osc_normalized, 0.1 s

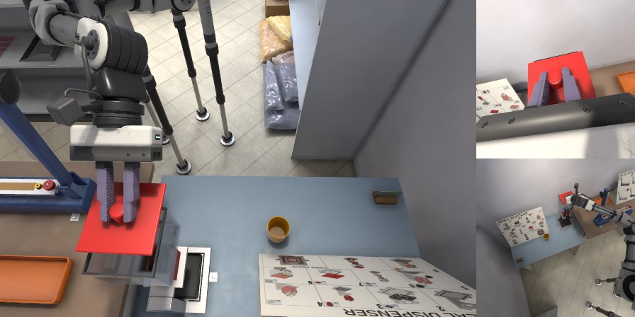R 823 -422 1156, 64 -54 -55, -64 -76 0, 22. Base. Camera 1046 -357 1525, -43 28 -86, 61 79 -5

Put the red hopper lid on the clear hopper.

[0.022, -0.020, -0.034, 0.000, 0.000, 0.000, 1.00, 0.000, 0.000, 0.000]
